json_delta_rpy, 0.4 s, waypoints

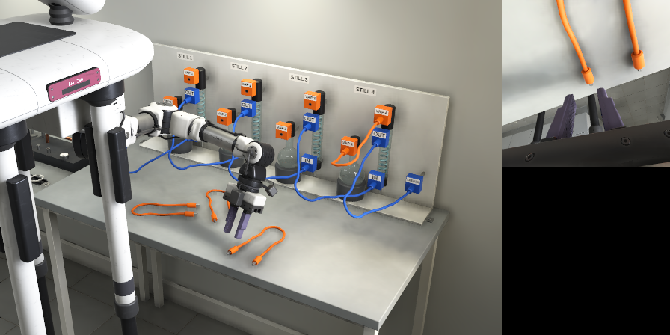R 449 -259 64, -43 11 -90, -23 -97 -1, 32. Base. Camera -814 -1066 999, 77 46 -44, 51 -86 1

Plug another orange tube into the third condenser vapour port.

{"arm": {"position": {"x": -4.0, "y": -5.8, "z": -50.1}, "rotation": {"roll": -0.4, "pitch": -0.2, "yaw": 3.6}}}
